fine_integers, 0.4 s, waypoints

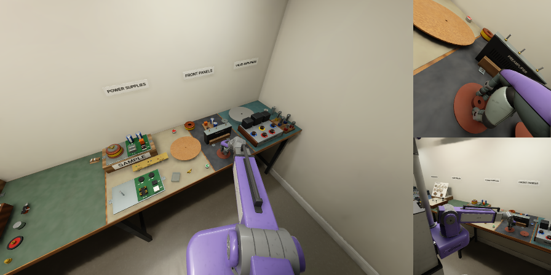R 650 -81 18, 0 0 -100, 95 31 0, 23, tips 15 26 122, 24 64 123, 6 64 123, -8 30 74, -17 31 66. Base. Camera 35 157 836, 69 -12 -72, -17 -99 0
65008,-8105,1795,18497,25366,-20,2270,1493,2639,12199,2378,6402,12308,575,6417,12269,-837,3028,7447,-1702,3126,6567,0,0,0

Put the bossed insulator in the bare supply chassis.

65056,-8077,2320,18487,25360,-5,828,1600,3662,11986,2274,5716,12216,590,6039,12134,-827,2878,6868,-1560,3019,5951,-1,0,0
